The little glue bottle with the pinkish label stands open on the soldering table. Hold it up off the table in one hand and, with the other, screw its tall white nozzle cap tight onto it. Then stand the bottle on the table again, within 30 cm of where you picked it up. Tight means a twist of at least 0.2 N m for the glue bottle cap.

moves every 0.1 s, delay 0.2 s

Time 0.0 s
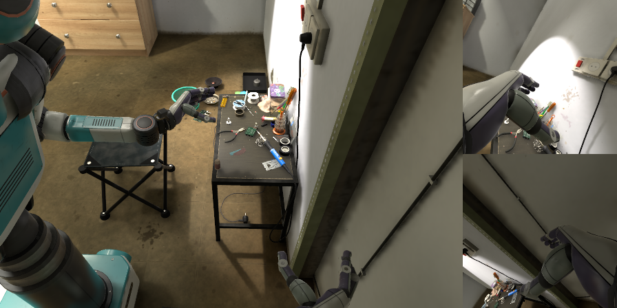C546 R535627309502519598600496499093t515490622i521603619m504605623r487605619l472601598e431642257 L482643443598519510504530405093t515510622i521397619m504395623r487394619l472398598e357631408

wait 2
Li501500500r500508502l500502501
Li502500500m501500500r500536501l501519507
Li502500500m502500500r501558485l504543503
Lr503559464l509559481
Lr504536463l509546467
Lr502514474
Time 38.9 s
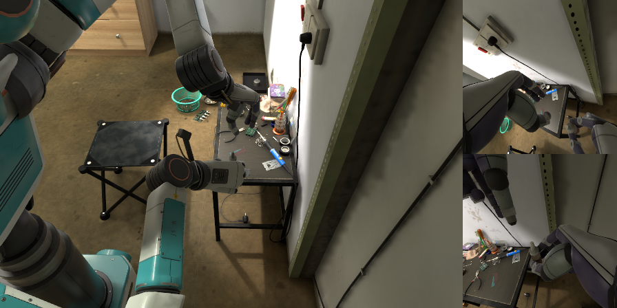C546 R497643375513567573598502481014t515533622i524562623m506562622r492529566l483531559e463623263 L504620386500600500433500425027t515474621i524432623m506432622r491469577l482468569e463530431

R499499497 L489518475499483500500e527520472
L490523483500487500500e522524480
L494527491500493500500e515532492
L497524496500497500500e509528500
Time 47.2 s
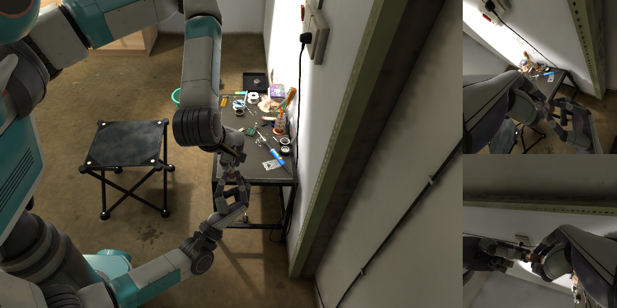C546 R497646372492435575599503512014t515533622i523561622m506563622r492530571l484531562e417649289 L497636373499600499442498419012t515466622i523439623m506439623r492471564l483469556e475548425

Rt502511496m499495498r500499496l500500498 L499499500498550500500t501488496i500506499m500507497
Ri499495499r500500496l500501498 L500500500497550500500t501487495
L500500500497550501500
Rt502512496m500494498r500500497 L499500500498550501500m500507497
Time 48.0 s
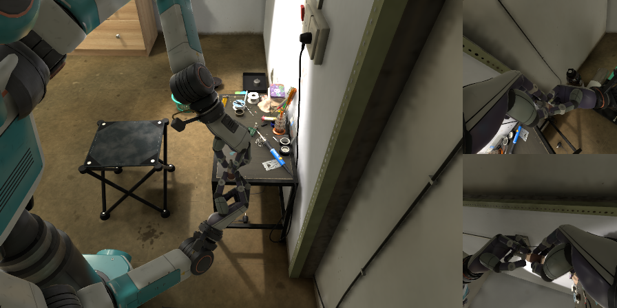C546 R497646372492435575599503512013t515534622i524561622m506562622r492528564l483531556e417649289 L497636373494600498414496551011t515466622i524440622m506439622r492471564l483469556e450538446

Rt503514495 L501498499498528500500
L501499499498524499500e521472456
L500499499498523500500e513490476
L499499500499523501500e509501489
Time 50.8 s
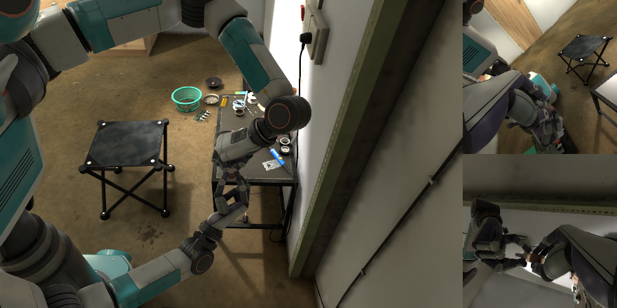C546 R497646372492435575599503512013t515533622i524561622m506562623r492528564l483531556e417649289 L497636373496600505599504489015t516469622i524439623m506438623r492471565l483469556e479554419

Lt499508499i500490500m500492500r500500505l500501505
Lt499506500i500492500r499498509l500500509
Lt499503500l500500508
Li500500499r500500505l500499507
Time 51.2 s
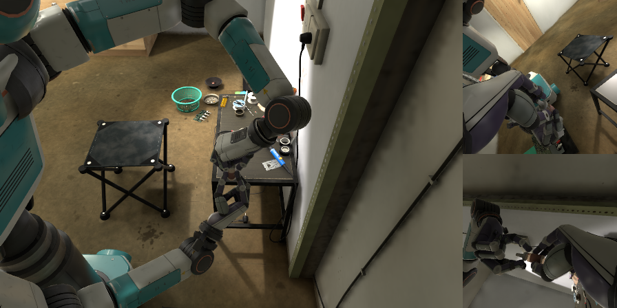C546 R498646372492435575599503512013t515534622i524561622m506561622r492528564l483531556e417649289 L497636373496600504599504489028t516474622i524431624m506432623r492471568l483469560e479554419

Lt500499500r500499503l500499505
Lr500499503l500498504
Ll500499502
Ll500499502
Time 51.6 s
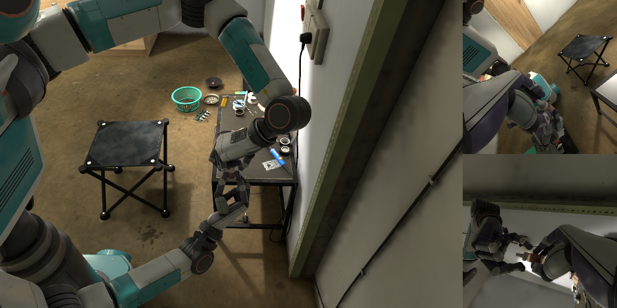C546 R498646372492435575599503512013t515534622i524561622m506561622r492528564l483531556e417649289 L497636373496600504599504489031t515475622i524430623m506430623r492469577l482468569e479554419

hold
L499500500500496500500
L499500500500488499500l500500501e495504510
Re503500496 L499499501500476499500
L499498501499463498500
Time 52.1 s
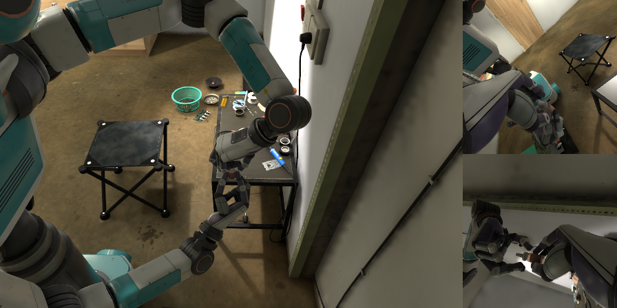C546 R498646372492435575599503512013t515534622i524561622m506561622r492528564l483531556e417649289 L497636373496600504600504497031t515475622i524430623m506430623r492469578l482468570e478555420

L500500500500457498500e481491527
L499499500500456498500
L500498499499456498500e476486527
R500500501501500500500t502513496m500493497 L499499500499455498500
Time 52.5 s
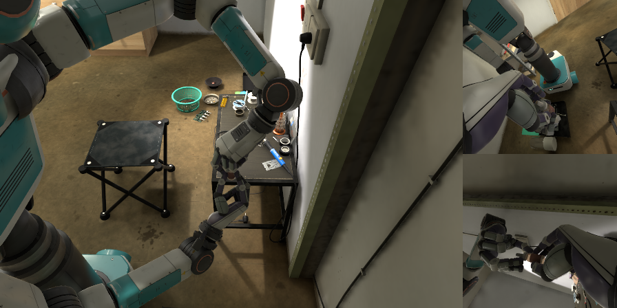C546 R498646372492435575599503512013t515534622i524561622m506561622r492528564l483531556e418649288 L497636373497600503584501555031t515475622i524430623m506430623r492469578l482468570e471553432

L499499501500456498500
L498500501499459498500
L498499500499468499500
R499499501500500499500 L498498501499479499500
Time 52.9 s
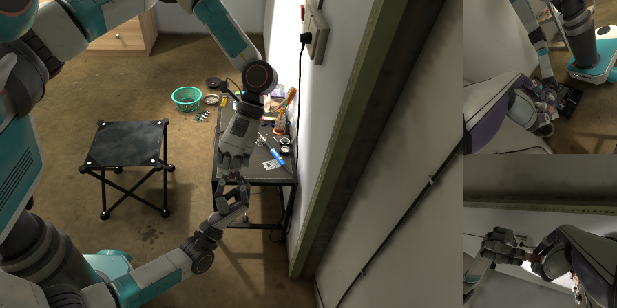C546 R498646372492434575599503512013t515533622i524561622m506561622r492528564l483531556e418649289 L497636373499600501532500595031t515475622i524430623m506430623r492469578l482468570e459548443

L500499501500489499500
R500499500 L500500500500496500500
hold
hold
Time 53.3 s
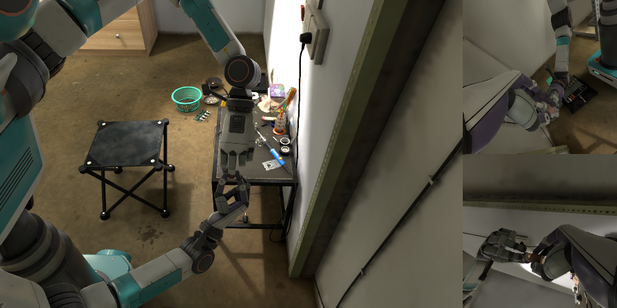C546 R498646372492434575599502512013t515533622i524561622m506561622r492528564l483531556e418649289 L497636373500600500512500599031t515475622i524430623m506430623r492469578l482468570e455546446

L499499501499500500500i500499500
L500499503496500500500t500497500i500502500m500503500
L501500505494500500500t500496500i500503500m500504500
L501500503495500500500t500496500i500503500m500504500
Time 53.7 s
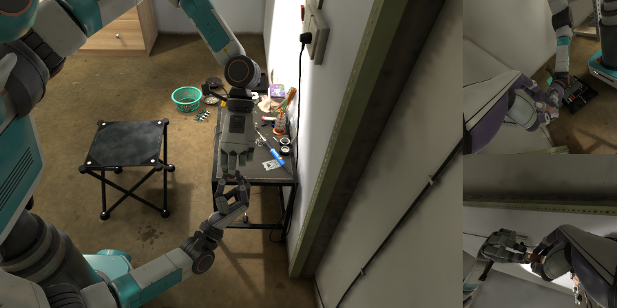C546 R498646372492434575599502512013t515533622i524561622m506561622r492528564l483531556e418649289 L497636374500600497512503599030t515475622i524430623m506430623r492469578l482468570e454547447

L500499501t500496500i500503500m501504500
Lt500496500i500503500m501504500
Lt500496500i500503500m500504500
R500500500 L500500500t500496500i500504500m499500500
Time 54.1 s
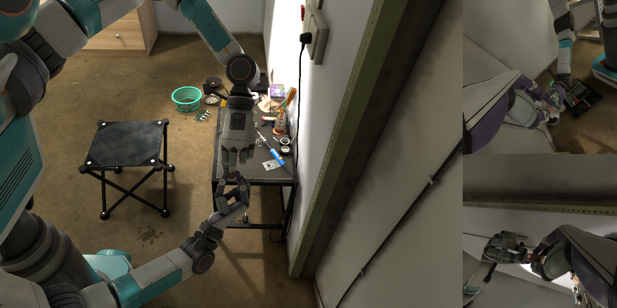C546 R498646372492434575599502512013t515533622i524561622m506561622r492528564l483531556e418649289 L497636374500600493512507599020t515469622i524434623m507435623r492469578l482468570e452550448

Lt500496500m500499500
Lt500501500i500504500
Li500504499
hold
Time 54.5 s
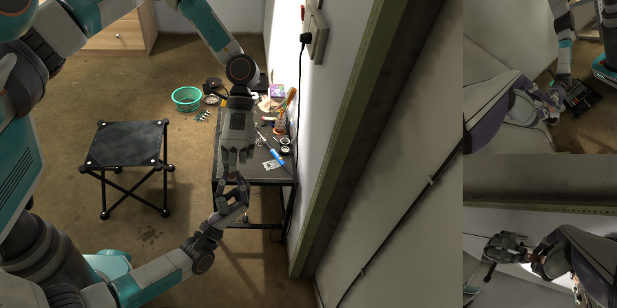C546 R498646372492434575599502512013t515533622i524561622m506561622r492528564l483531556e418649289 L497636374500600493512507599015t515466622i524438623m506435623r492469578l482468570e452550448

hold
Rt501516494i499492498m499492496r500501499l501500501
Rt503526488i498487496m499487493l501500502
Rt503528487i497486496m499486493
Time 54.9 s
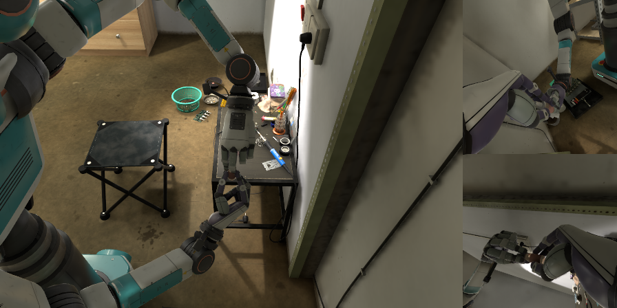C546 R498646372492434575599502512012t515533622i524561622m506561622r492529564l483531556e418649289 L497636374500600493512507599015t515468622i524441622m507435623r492469578l482468570e452550448

Rt503529487i497486496l500500501
R499500500
Ri498485495 Lt500491497i499499500m500504498r500500499l501500500
Rm501486493r499500499 Lt502481493i498504499m499510496r500501496l501501497
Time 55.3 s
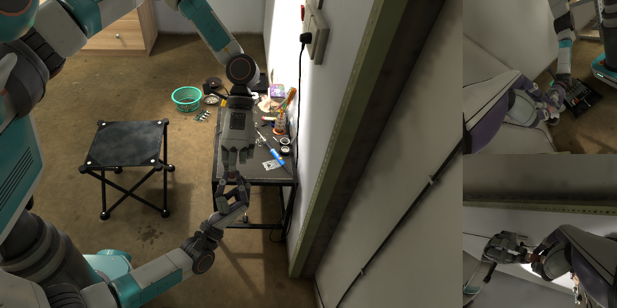C546 R498646372492434575599502512011t514534622i523560622m504560622r493529564l483531557e418649289 L497636374500600493512507599016t515469622i524441622m507435623r492469578l482468570e452550448

R500499500 Ll502501496
L500499500500503499500t502480492i499508498m499510496r500501496l502501496
L500500500500518498500t502478491i499510497m500511496r500501496l502500496
L500500500500534497500t502478490i498511497m500512495r500501496l501501496e524500481
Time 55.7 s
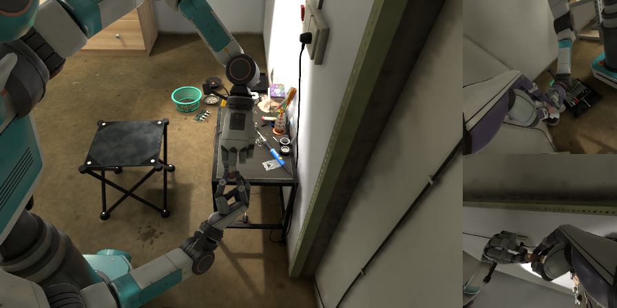C546 R498646372492434575599502512011t515534622i524560622m507561622r492529564l483531557e418649289 L497636374500600493514507599011t516465621i523440622m506437622r492470575l483469566e453550448

L501500500500541497500t502475488i498512496m500514494r500501496l501501496
L501499500500543497500t501472485i497514495m499515493r500501496l500501496
L501499500501543497500t500469483i497516494m499516492r500501496
Rt506529486i497487496 L501500499501540497500i497517494m499515493r500501496
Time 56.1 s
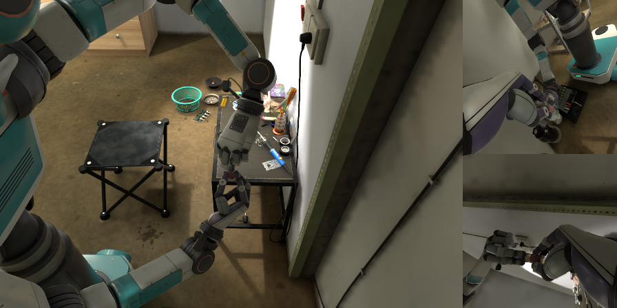C546 R498646372492434575599502512011t513534622i524559622m507561622r492529564l483531557e418649289 L497636374501600492565505576009t520464621i523440622m506439622r492471570l484470561e463550439

L500499499500525498500t496471484r500501496l501499498
L500499500500509499500t494472485i498519493r500500496
Rt508530485i498488496 Lt492473485i498520493l500499499
hold
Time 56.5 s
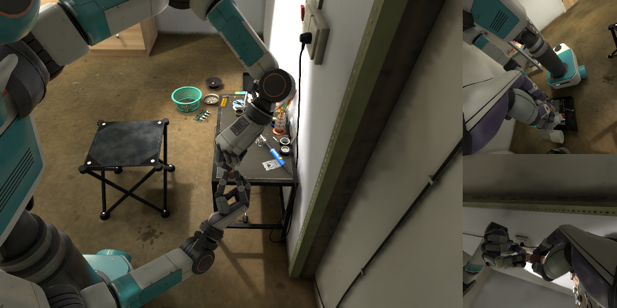C546 R498646372492434575599502512011t512534622i523558622m507561622r492529564l483531557e418649289 L497636374501600492589503546007t524462620i522439622m505441621r492472566l484470558e470549432

L500499500500503500500t490473485i498519493m500512494r499499498e501504500
L500499500500517498500
L501500500500529497500
L501499499501522498500t489473485i497517494m501513494r500500498
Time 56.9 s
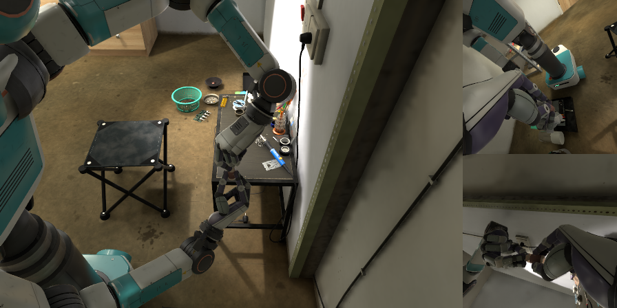C546 R498646372492434575599502512011t513534622i524558622m507561622r492529564l483531557e418649289 L497636375501600492593502536005t523461620i523441622m504441621r492471565l483469557e471550431

hold
R499500501500499500500t510530485 Lt487474485m501514493l501500500
hold
L500499499500503500500
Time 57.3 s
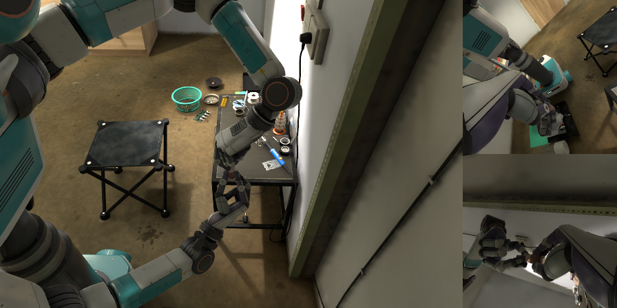C546 R498646372492434575599502512011t512533622i524558622m507561622r492529564l483531557e418649289 L498636374501600493598500518005t523460620i523440622m504440622r492471564l483469557e473549427

L500499499500517498500
L500499499500529497500
Rt511531484 L500499499500522498500
L500499500500509499500t486476486i498519493
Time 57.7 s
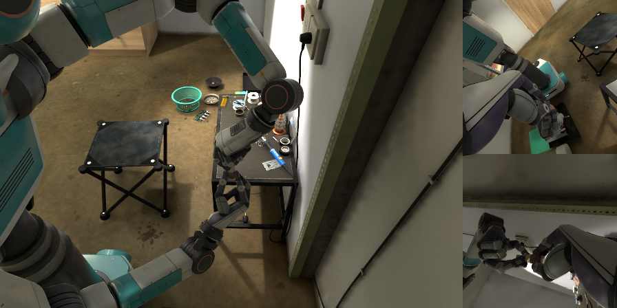C546 R498646372492434574599502512011t512533622i524558622m507561622r492529564l483531557e418649289 L498636374502600492600498496005t523460620i522439622m504440622r492471564l483469556e475548423

hold
Lm502516491
Rt507523490i498493498m498488495r500500499 Lt486477487i498515495m502514493
Rt500506498i500499500m499495498 Lt488479489i498509497m501512494
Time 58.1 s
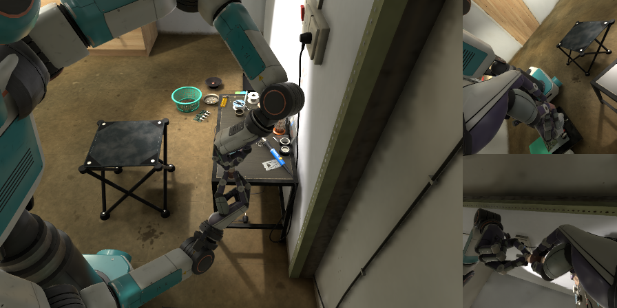C546 R498646372492434574599502512007t517536622i523555621m507562622r492529564l483531557e418649289 L498636375502600492599497489007t520462620i524442622m505439622r492471564l483469556e476547422

Rt495491503i501504501m501504501r499500500 Lt498481491i499500500m498512495
Rt496484504i501510502m501513504r500500506l500500502 Lt510492499i500499501m498509498
Rt498485502i501515502m500513503r500501506l500500505 Lt509511507i502487504m499497502r499497514l499499514
Rt500487500i500516501m500512501l500500507 Lt507507506i502491502m499501501
